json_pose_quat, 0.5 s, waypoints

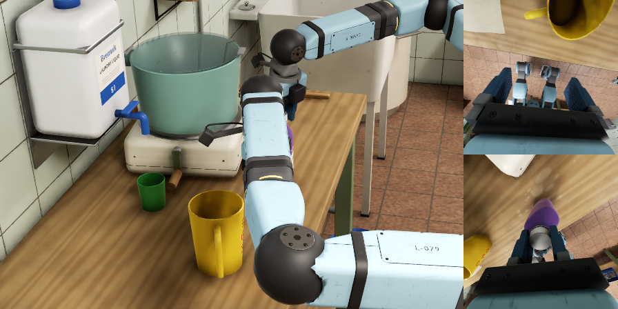R 648 -318 185, 12 -7 -99, -47 -88 0, 32. L 588 45 229, 0 0 -100, 0 -100 0, 94. Camera 258 1202 953, 28 -83 -48, -95 -29 -5
{"right": {"position": [0.648, -0.318, 0.185], "rotation": [0.018, 0.968, -0.240, 0.068], "gripper": 0.032}, "left": {"position": [0.588, 0.045, 0.229], "rotation": [0.000, 1.000, 0.001, 0.000], "gripper": 0.094}}

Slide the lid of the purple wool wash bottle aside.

{"right": {"position": [0.646, -0.381, 0.195], "rotation": [0.018, 0.969, -0.240, 0.065], "gripper": 0.022}}
